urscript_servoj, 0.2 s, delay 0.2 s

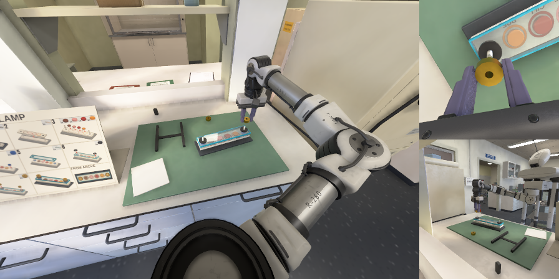R joints 59 101 -81 86 -79 100 -161, 777 -142 125, 0 0 -100, -17 98 -1, 31. Torso joints 626. Base. Head 3 46. Camera 251 4 519, 70 3 -71, 5 -100 0
servoj([1.0300, 1.7699, -1.4131, 1.5078, -1.3849, 1.7381, -2.8080])
rq_move(183)
set_torso([0.626])
set_base([0.000, 0.000, 0.0000])
set_head([0.0474, 0.7952])

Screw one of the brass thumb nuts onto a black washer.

servoj([1.0353, 1.7282, -1.4405, 1.5354, -1.4207, 1.7083, -2.9170])
rq_move(205)
set_head([0.0500, 0.7949])
